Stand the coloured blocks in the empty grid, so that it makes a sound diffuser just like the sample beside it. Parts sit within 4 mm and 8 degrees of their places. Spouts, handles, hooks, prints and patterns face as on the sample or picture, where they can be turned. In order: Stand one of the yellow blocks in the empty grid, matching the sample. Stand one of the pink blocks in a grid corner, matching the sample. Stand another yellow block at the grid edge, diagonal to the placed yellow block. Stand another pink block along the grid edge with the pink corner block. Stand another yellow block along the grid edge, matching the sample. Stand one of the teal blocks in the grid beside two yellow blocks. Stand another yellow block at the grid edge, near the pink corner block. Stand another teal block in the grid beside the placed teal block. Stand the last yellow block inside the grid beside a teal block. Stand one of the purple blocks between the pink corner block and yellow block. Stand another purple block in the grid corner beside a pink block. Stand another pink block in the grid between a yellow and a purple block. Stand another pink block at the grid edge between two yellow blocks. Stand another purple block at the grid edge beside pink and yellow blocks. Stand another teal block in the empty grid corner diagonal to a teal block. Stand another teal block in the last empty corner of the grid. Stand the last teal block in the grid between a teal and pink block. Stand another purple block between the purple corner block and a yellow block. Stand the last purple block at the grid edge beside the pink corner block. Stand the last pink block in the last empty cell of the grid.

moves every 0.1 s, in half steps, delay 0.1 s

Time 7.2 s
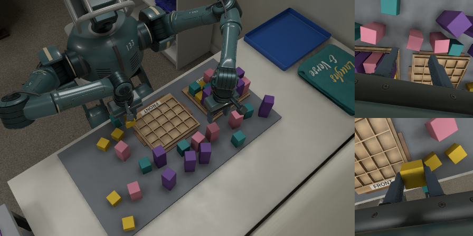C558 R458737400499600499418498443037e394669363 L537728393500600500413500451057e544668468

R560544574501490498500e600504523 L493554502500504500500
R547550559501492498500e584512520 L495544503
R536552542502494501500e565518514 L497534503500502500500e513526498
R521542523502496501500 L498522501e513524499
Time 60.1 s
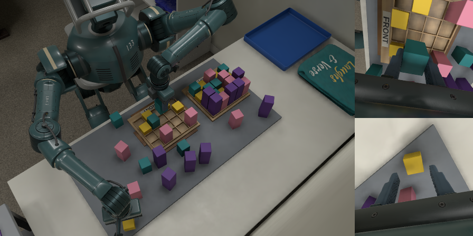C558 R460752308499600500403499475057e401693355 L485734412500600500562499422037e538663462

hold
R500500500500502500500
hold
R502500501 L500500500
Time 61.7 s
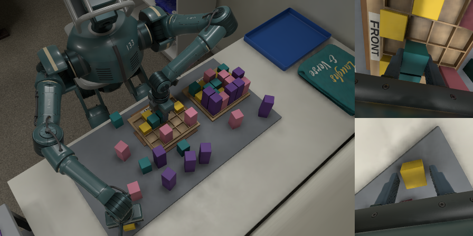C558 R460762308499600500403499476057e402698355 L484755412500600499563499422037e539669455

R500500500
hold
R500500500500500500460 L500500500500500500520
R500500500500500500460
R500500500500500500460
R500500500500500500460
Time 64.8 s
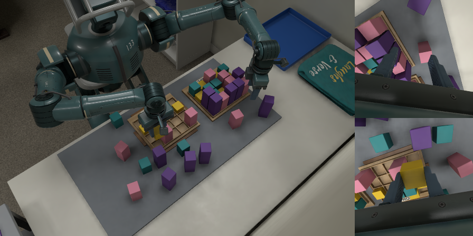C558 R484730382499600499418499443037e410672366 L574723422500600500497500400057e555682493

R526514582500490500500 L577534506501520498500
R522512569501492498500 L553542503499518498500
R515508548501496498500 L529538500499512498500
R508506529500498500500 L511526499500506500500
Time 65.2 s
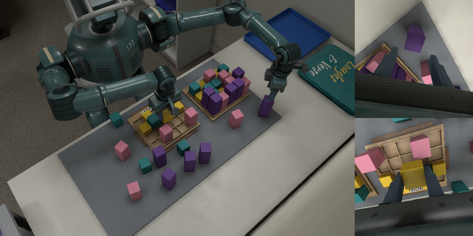C558 R490733401499600500422499438037e421672371 L592730424500600500482500402057e556686489

R503502511500498500500e506494508 L501514498500504500500
hold
hold
hold
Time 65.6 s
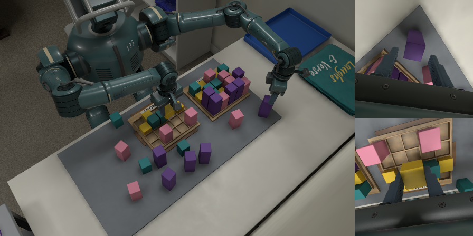C558 R491734405499600500423499437037e423671373 L593734424500600500478500402057e556687488

R502510501 L501502498
R502522501 L501504498
R500544500 L501510498
R500562500 L498516499
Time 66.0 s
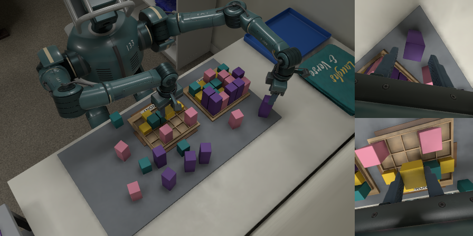C558 R491737405500600500423499437037e424673372 L593734423500600500478500402057e556688488

R501570498 L498518499
R500570500 L500518500
R500556500 L500516500e499498504
R500538500 L499518502
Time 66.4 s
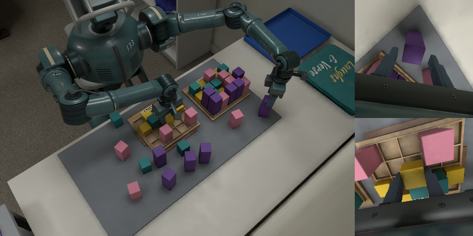C558 R491751405500600500423499437037e426679370 L593738423500600500478500402057e557689489

R500526500 L500516500
R500520500e504504501 L502518501
R500516500e504502501 L500514500
R500512500e502502501 L500510500
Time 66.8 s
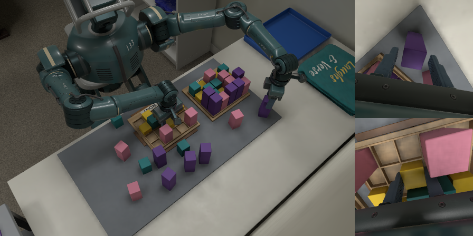C558 R491758405500600500423499437037e427682370 L593742423500600500478500402057e557689489

R500508500
hold
hold
R500500500502500501520 L500500500500500500460
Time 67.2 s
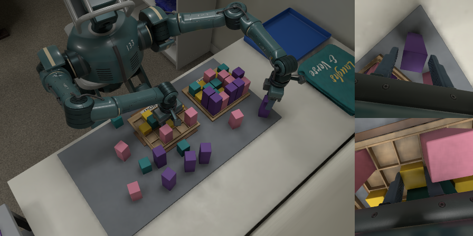C558 R491759405500600500423499437037e427682370 L593743423500600500478500402057e557689489

L500500500500500500460
R500500500500500500500 L500500500500500500460
L500500500500500500460
L500500500500500500490
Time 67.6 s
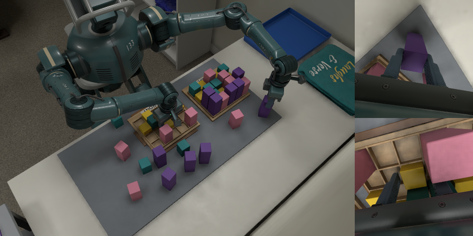C558 R491759405499600500423500437057e427682370 L593743423500600500478500402038e557689489

L500500500500500500490
R500498500 L500492500500500500490
R500492500 L498478499
R500482500 L494454500500494500500
R501472498 L485426500500486500500
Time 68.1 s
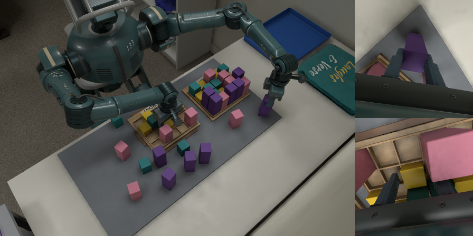C558 R491758405499600500423500437057e427682370 L593741423500600500478500402037e557689489

R499458498500502500500 L471410498501480498500
R499446496500504500500 L454408495501476498500
R498440491500504500500 L437416494500474500500
R497436489500504500500 L424428495499474502500e488466511
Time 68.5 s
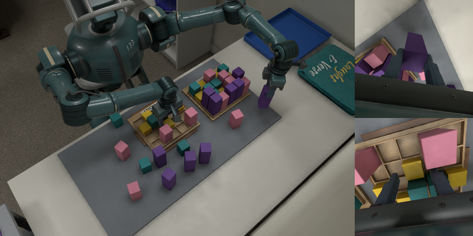C558 R491750404499600500422500438057e425678370 L587723423501600500493500400037e555683489

R495436482500504500500 L412442493499476502500e488468513
R496438472500504500500 L404452493500476500500e488474511
R495448461500504500500 L400462494500474500500e490478507
R492460450500506500500 L396472493499474502500e489476503
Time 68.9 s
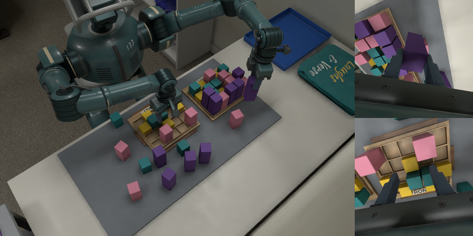C558 R490736400500600500420500440057e421673371 L568709421501600500512500401037e552676492

R489476443 L395478490499474502500
R489492437500504500500 L395484490499474502500
R488506434499504502500 L392490492499474502500
R488514434499504502500 L394494492502474501500
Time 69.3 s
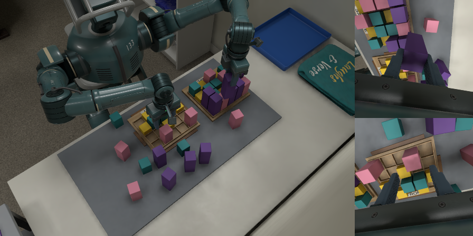C558 R488730386500600500418500443057e414673367 L542704420501600499534499406037e549670491

R489516437500504500500 L395498490499474502500e481468480
R490514441498504499500 L395506490499474502500e477464479
R490514447498504499500 L400522492499474502500e480470475
R492512456500504500500 L412542493499476502500e484482475
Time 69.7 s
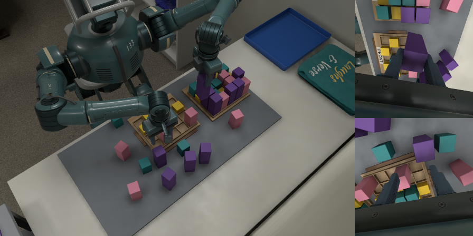C558 R485733372499600500416499446057e410676363 L519705418501600500552499414037e545662486

R495508467 L439548495499480502500
R497504480 L470542497499486502500
R498502491 L490526497499492502500
R499502498 L499512498
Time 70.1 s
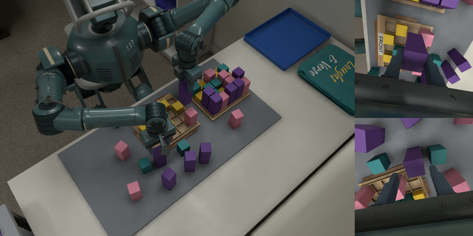C558 R484735366499600500415499447057e409678362 L508713417501600499562499421037e544662484

hold
R500500500
hold
L500504500
R500504500e499494502 L501514502
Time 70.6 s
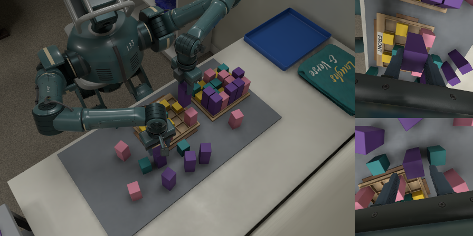C558 R484735366499600500415499447057e409678362 L507715417500600499563499422037e544662483

R500508500500502500500 L501532502501502498500
R499512502 L502552501
R500516500 L500566500500500500500
R500518500498500499500 L500572500e509518490
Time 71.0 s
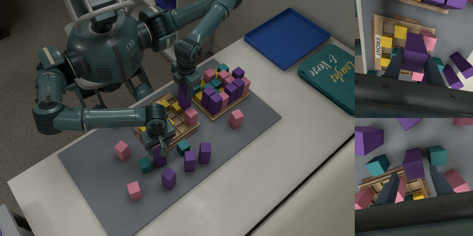C558 R484737366499600500415499448057e409678362 L508722417501600499562499422037e545664482

R500518500 L500562500
R500518500 L498544499
R500518500 L500530500
R500518500 L500522500
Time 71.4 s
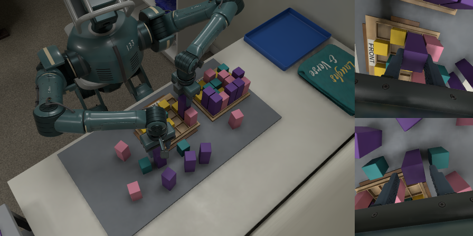C558 R484741366499600499415499448057e409680362 L507736417501600499562499422037e547668480

R500516500 L500516500
R500512500 L500514500
R500506500 L500510500
hold
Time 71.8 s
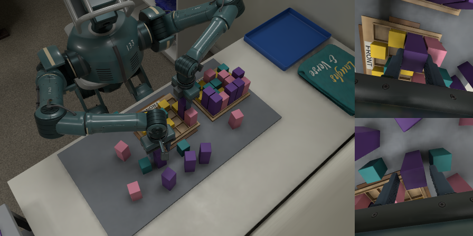C558 R484744366499600499415499448057e409681361 L508740417501600499562499422037e548670479

L500500500
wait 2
R500500500500500500460 L500500500500500500520
R500500500500500500460
R500500500500500500460
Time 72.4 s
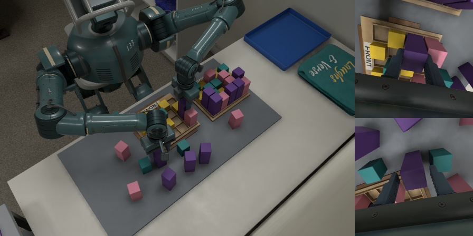C558 R484744366499600499415499448055e409681361 L508740417501600499562499422039e548670479

R500500500500500500460
R500500500500500500462
hold
R500498500 L500494500
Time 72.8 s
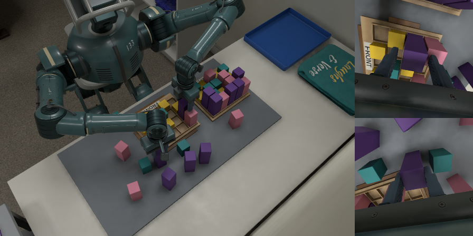C558 R484744366499600499415499448037e409681361 L508740417501600499562499422057e548670479

R500494500 L500484500
R499484502 L507466498500502500500
R499474504 L518448497500504500500
R499466510500496500500 L541442495500506500500e499492525
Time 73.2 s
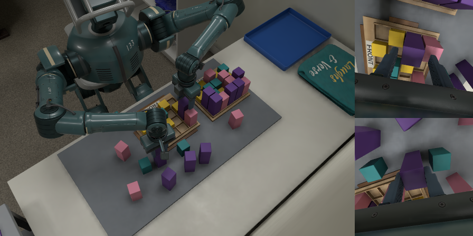C558 R484742366499600499415499448037e409680361 L509734417501600499561499421057e548669480

R497458516500494500500 L569446491500510500500e504500528
R497452524500494500500 L591462487500512500500e509512526
R496450530502494501500 L600484485500510500500
R494452534502492501500 L604502484500510500500
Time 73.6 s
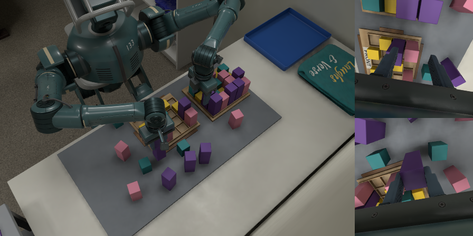C558 R483731371500600500417499444037e408675363 L528724414500600499555499416057e550671487

R494454534500492500500 L604514484500512500500
R494454536500492500500 L604526484501512498500
R494456536500492500500e500472515 L603534484501510498500
R496464530500494500500 L585542485500510500500
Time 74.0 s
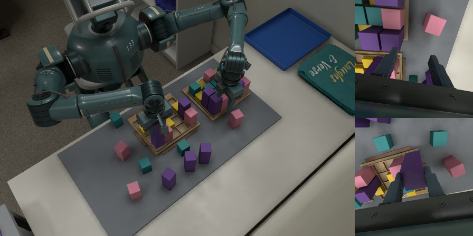C558 R482721379500600500421500439037e408669366 L551729411500600500548500412057e553677486

R495470524500496500500 L563550489498508499500
R497478518502496501500 L542550493499506498500
R499486512 L520536497501504498500e501506496
R500492506 L504520499
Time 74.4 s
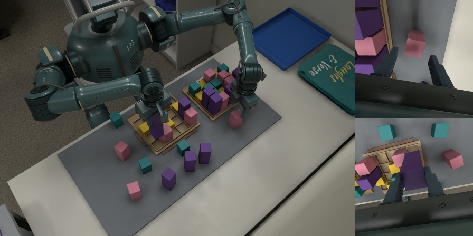C558 R482716383500600500423500437037e408667367 L561738409500600500543500410057e554681485

hold
L498502499
hold
L500500500
R498506499 L500502500
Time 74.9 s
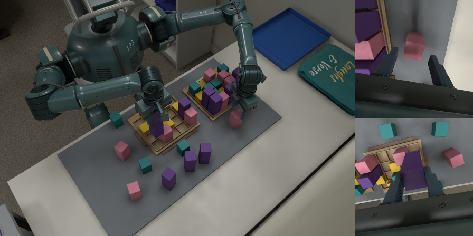C558 R482716383500600500423500437037e408667368 L561740409500600500543500410057e554681484

R498516501498500501500 L500504500
R499532502 L500510500498502499500
R500552500 L500516500
R501568498 L500520500
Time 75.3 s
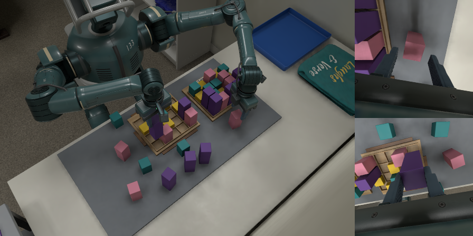C558 R481721384499600499423499437037e408670366 L561741409500600499542499409057e554682485

R500572500e501524488 L500522500
R500562500e503518490 L500522500
R500546500e502516492 L500522500
R500532500 L500522500
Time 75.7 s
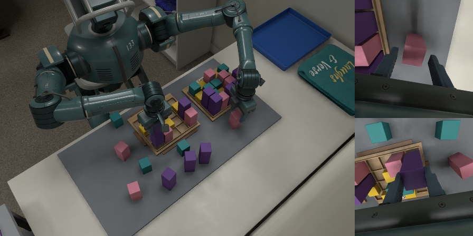C558 R481735383499600499423499437037e409674364 L561746409501600499542499409057e555684484

R500524500 L500522500
R500516500 L500518500
R500516500 L499514502
R500510500 L500508500
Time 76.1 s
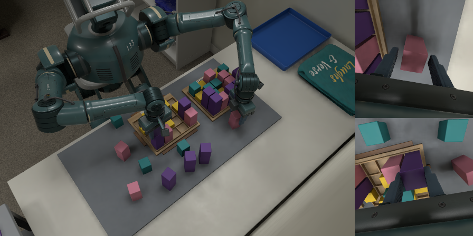C558 R481740383499600499423499437037e409677363 L561751409500600499542499409057e555685484

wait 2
L500500500
hold
R500502500500500500520 L500500500500500500460
L500500500500500500460
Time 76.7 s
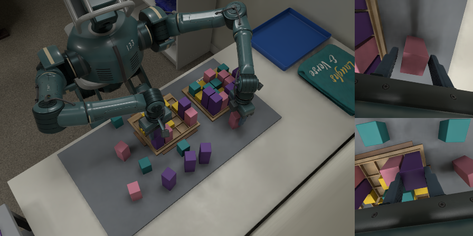C558 R481741384499600499423499437037e409677363 L561751409501600499542499409057e555685484

L500500500500500500460
L500500500500500500460
L500500500500500500462
hold
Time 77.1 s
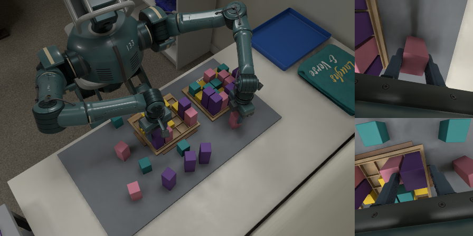C558 R481741384499600499423499437057e409677363 L561751409500600499542499409038e555685484

R500496500 L500494500
R500492500 L500486500
R498484499 L498468499
R498476499500502500500 L498448499500496500500
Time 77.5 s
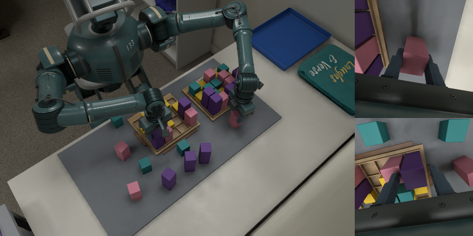C558 R481740383499600499423499437057e409676363 L561748409501600499542499409037e555684484

R497466495500504500500 L494428500500494500500
R495460488500506500500 L487412501502494501500e487464501
R489462474500508500500 L477402502502492501500e484458499
R481472459500510500500 L463400500500492500500e482458499
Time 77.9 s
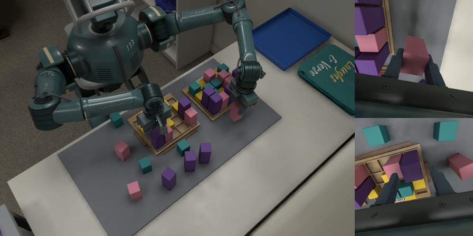C558 R480733381499600499420499439057e408674364 L559732409500600499546499411037e554680485

R476484452500508500500 L446410499500492500500e482460497
R478494448500508500500 L429426500500492500500e480462496
R478504448500508500500 L414448502500492500500
R477514450500508500500 L403472503502492501500
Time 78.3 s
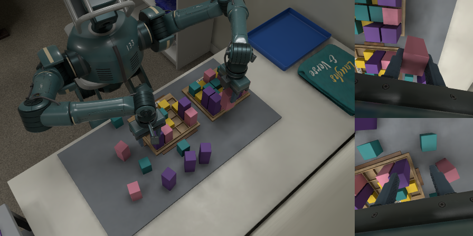C558 R476730371499600499417499445057e401673362 L545714409501600499552499415037e549671484

R480526455500508500500 L395492503502492501500
R483538464500510500500e482514489 L393508502499490502500
R489546474500510500500e488516490 L396516501499490502500
R492550483500508500500e494518492 L398516502499492502500
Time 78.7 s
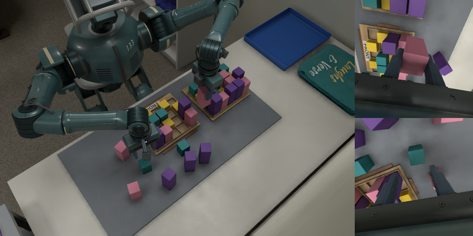C558 R471737361499600500413499452057e396678359 L519714410501600499558499419037e545664481

R495548490500506500500 L406514502499494502500
R499538496500504500500 L420512502500494500500e476474474
R500526500500504500500 L444508500500494500500e479478479
R500518500 L463506500
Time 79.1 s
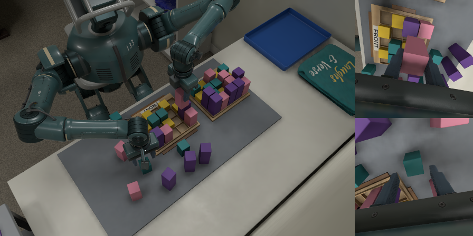C558 R471746360499600500411499455057e396681358 L503716410501600499562499421037e541660476

R500510500 L481502501
L494500500
hold
hold
R500502500 L500510500502500501500
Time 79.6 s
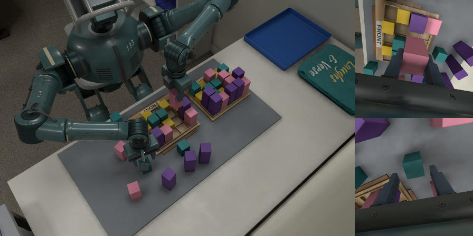C558 R470747360499600500411499455057e396682357 L499717411501600499563499422037e539658474

R500504500 L500522500
R500508500 L500542500
R500512500 L500558500
R501514498 L500566500e508516488
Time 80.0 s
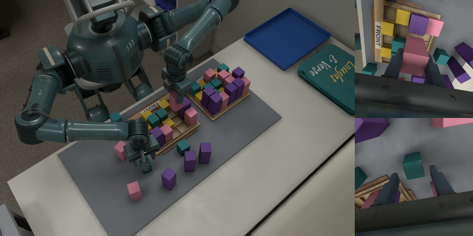C558 R470748360499600500411499455057e396682357 L499722410500600500562500422037e540660473

R499514498 L500568500e506516485
R500514500 L500568500e509518484
R500514500 L500566500e507520481
R500516500 L500552500
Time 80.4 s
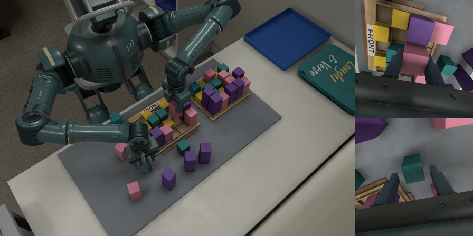C558 R470752359499600500411499455057e396684357 L499737410500600500562500422037e542664469

R499514502 L498534499
R499514502 L500524500
R500514500 L500520500
R500512500 L500516500499498502500
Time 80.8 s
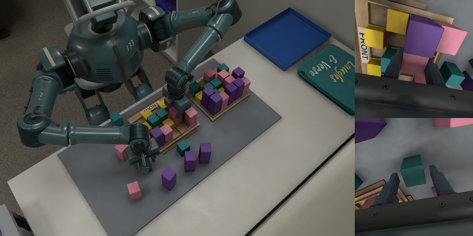C558 R470755360499600500411499455057e396686356 L499746410501600500562500422037e543668466

R500508500 L500512500
L500506500
hold
hold
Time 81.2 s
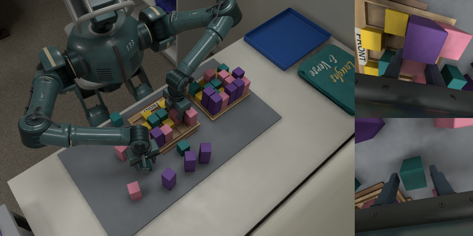C558 R470757360499600500411499455057e397686356 L499749410500600500563500422037e543668466

R500500500500500500460 L500502500500500500510
R500500500500500500460
R500500500500500500460
R500500500500500500460
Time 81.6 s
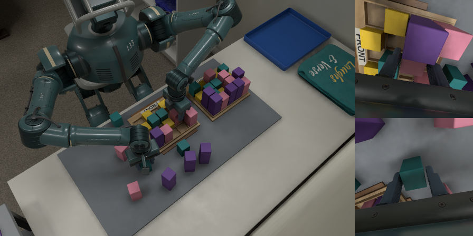C558 R470757360499600500411499455040e397686356 L499749410500600500563500422047e543668466

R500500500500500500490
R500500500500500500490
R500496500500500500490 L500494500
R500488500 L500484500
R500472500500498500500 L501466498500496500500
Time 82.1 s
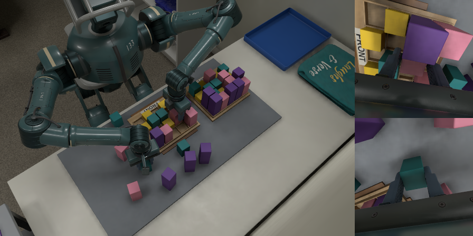C558 R470756360499600500411499455037e397686356 L499748410500600500563500422047e543668466

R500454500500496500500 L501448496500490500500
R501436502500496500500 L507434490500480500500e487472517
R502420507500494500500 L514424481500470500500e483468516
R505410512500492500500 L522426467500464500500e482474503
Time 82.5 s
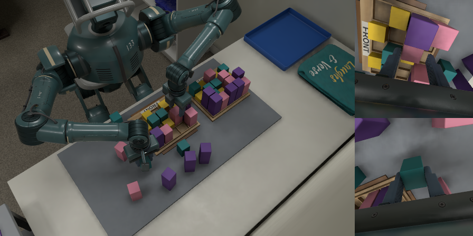C558 R470747360499600500412499453038e396682357 L500738409500600500569500428047e542664469

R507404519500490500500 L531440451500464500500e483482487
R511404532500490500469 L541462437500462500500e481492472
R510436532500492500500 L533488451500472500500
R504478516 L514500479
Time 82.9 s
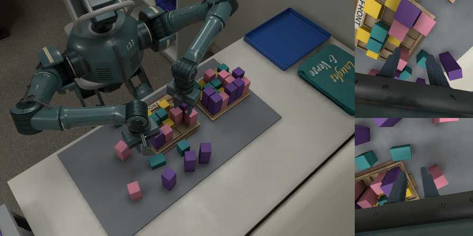C558 R473724365500600500415500447020e397672362 L508724398500600499588500453047e538660466

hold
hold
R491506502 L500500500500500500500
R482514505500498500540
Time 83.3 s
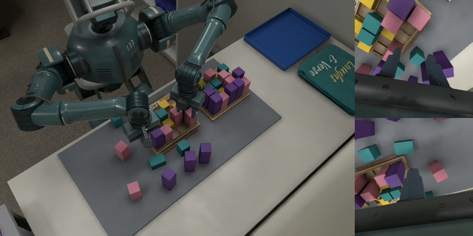C558 R473723366500600500416499446000e397672362 L508724396500600499589500454047e538661466

R466526509500488500540
R451536513500478500540
R437546515500470500540
R430552519500466500539
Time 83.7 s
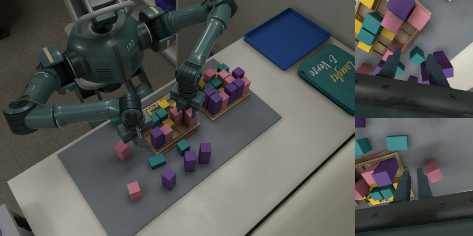C558 R465728368500600500421500439018e390674360 L508724396500600499589500455047e538661466

R434548519500470500500
R446542516499474502500
R464530510501482502500
R477518506502488501500e479506500
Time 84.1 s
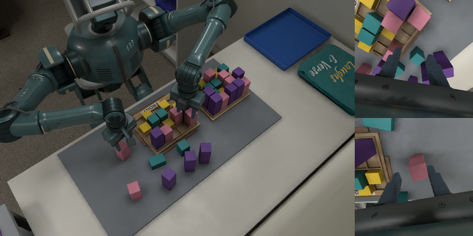C558 R450739373500600499439499421057e376681357 L508724396500600499589500455047e538661466

R489508503
hold
hold
R500508500499502502500
